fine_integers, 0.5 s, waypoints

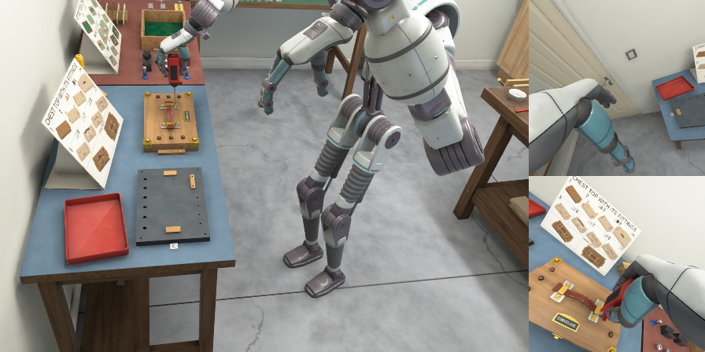R 559 -456 1011, -1 -4 -100, 94 -33 0, 35, tips 24 29 153, 29 85 155, 5 84 154. L 645 429 1413, 0 0 -100, -100 0 0, 119, tips 21 14 152, 30 -130 154, 6 -130 154. Base. Camera 1180 1110 1906, -45 -63 -64, -86 51 10
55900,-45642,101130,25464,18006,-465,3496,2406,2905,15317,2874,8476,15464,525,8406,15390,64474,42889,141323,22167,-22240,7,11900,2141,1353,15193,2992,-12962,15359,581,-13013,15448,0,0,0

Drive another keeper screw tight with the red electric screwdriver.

55781,-45811,99998,25506,18005,-539,2033,2591,6694,14030,2906,5914,14589,609,7205,14940,64607,42731,141442,22176,-22248,-2,11900,2138,1352,15194,2993,-12959,15360,581,-13010,15449,2,6,0
